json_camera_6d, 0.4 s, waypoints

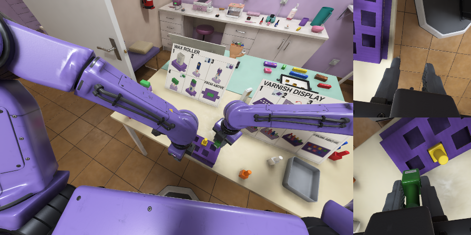R 197 110 561, 0 58 81, -63 -63 45, 27. L 15 145 492, 0 58 81, -51 70 -50, 36. Base. Head 7 55. Camera 1437, 0 -58 -82
{"right": {"position": [0.197, 0.110, 0.561], "rotation": [-0.778, 0.511, -0.366, -0.629, -0.634, 0.451], "gripper": 0.027}, "left": {"position": [0.015, 0.145, 0.492], "rotation": [0.862, 0.413, -0.293, -0.506, 0.701, -0.502], "gripper": 0.036}, "base": [0.000, 0.000, 0.000], "head": [0.118, 0.955]}

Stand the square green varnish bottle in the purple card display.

{"right": {"position": [0.189, 0.124, 0.586], "rotation": [-0.504, 0.705, -0.499, -0.864, -0.414, 0.288], "gripper": 0.018}, "left": {"position": [0.016, 0.145, 0.492], "rotation": [0.862, 0.415, -0.292, -0.507, 0.700, -0.502], "gripper": 0.036}, "base": [0.000, 0.000, 0.000], "head": [0.118, 0.955]}
